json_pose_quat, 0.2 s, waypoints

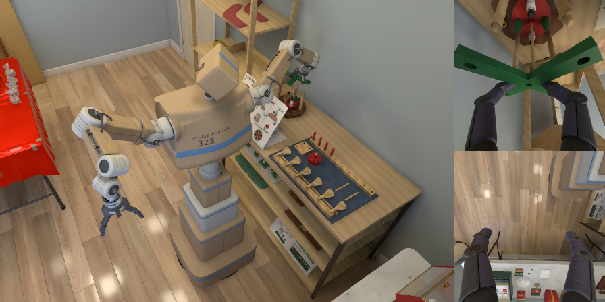R 287 -520 347, 0 0 -100, 0 100 0, 126, tips 0 -74 146, 0 74 147. L -266 777 263, -58 27 -77, -41 -91 -1, 40, tips 0 27 146, 0 -29 147. Base. Camera 1035 -531 1417, -59 36 -72, 51 86 2
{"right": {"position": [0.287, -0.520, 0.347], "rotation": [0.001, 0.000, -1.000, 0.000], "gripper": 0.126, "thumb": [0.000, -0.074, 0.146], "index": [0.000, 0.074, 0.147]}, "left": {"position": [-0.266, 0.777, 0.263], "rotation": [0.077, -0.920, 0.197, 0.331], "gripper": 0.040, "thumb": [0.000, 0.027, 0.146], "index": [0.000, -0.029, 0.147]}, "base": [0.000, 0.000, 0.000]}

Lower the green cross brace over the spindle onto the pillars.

{"left": {"position": [-0.277, 0.771, 0.262], "rotation": [0.069, -0.922, 0.180, 0.336], "gripper": 0.026, "thumb": [0.000, 0.012, 0.142], "index": [0.000, -0.004, 0.138]}}
